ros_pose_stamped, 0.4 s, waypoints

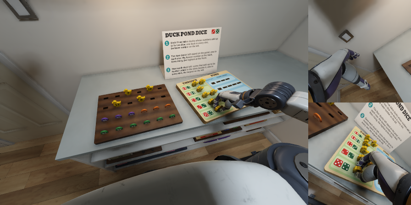R 345 -427 847, -1 0 -100, 100 5 -1, 8, tips 16 33 125, 24 56 126, 6 58 125, -10 43 56, -22 42 51. L 607 380 1218, 0 0 -100, -100 0 0, 96, tips 15 12 123, 21 -106 124, 4 -106 125, -13 -107 122, -28 -104 102. Base. Head -15 51. Camera 123 -19 1287, 61 -16 -78, -25 -97 0
right_pose: {position: {x: 0.3454, y: -0.4266, z: 0.8473}, orientation: {x: -0.687, y: -0.726, z: 0.003, w: 0.001}}
right_gripper: {position: 0.0084}
right_thumb: {thumb_x: 0.0156, thumb_y: 0.0334, thumb_z: 0.1248}
right_index: {index_x: 0.0241, index_y: 0.0560, index_z: 0.1257}
right_middle: {middle_x: 0.0062, middle_y: 0.0576, middle_z: 0.1252}
right_ring: {ring_x: -0.0099, ring_y: 0.0429, ring_z: 0.0559}
right_little: {little_x: -0.0219, little_y: 0.0420, little_z: 0.0506}
left_pose: {position: {x: 0.6067, y: 0.3805, z: 1.2178}, orientation: {x: 0.707, y: -0.707, z: 0.000, w: 0.000}}
left_gripper: {position: 0.0960}
left_thumb: {thumb_x: 0.0151, thumb_y: 0.0120, thumb_z: 0.1231}
left_index: {index_x: 0.0211, index_y: -0.1057, index_z: 0.1242}
left_middle: {middle_x: 0.0040, middle_y: -0.1062, middle_z: 0.1253}
left_ring: {ring_x: -0.0125, ring_y: -0.1069, ring_z: 0.1215}
left_little: {little_x: -0.0281, little_y: -0.1044, little_z: 0.1022}
base: {forward: 0.0000, left: 0.0000, turn_left: 0.000}
head: {pan: -0.255, tilt: 0.893}

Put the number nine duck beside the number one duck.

right_pose: {position: {x: 0.3458, y: -0.4268, z: 0.8586}, orientation: {x: -0.687, y: -0.726, z: 0.003, w: 0.001}}
right_gripper: {position: 0.0320}
right_thumb: {thumb_x: 0.0154, thumb_y: 0.0207, thumb_z: 0.1246}
right_index: {index_x: 0.0244, index_y: 0.0723, index_z: 0.1258}
right_middle: {middle_x: 0.0062, middle_y: 0.0705, middle_z: 0.1252}
right_ring: {ring_x: -0.0099, ring_y: 0.0408, ring_z: 0.0584}
right_little: {little_x: -0.0214, little_y: 0.0400, little_z: 0.0526}
left_pose: {position: {x: 0.6068, y: 0.3805, z: 1.2178}, orientation: {x: 0.707, y: -0.707, z: 0.000, w: 0.000}}
base: {forward: 0.0000, left: -0.0001, turn_left: 0.000}
